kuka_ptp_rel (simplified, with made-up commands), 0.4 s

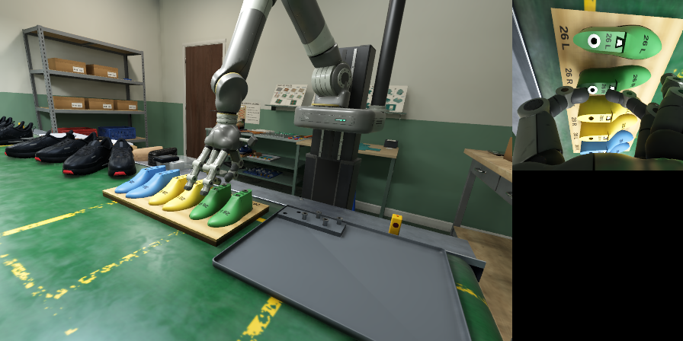R joints 21 38 5 121 -13 21 -21, 503 -128 91, 5 0 -100, 99 9 5, 26, tips 0 -26 158, 30 111 167, 0 23 160, -30 109 169. Torso joints 853. Base. Camera 1006 359 317, -78 -57 -26, -60 80 7

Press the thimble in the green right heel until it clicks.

PTP_REL {A1 -1.09, A2 3.29, A3 -0.34, A4 -3.73, A5 -0.11, A6 0.57, A7 0.44}
GRIP(26.3)
SET_index({index_x 0.0, index_y 9.5, index_z -7.1})
SET_ring({ring_x 0.0, ring_y 10.0, ring_z -7.9})
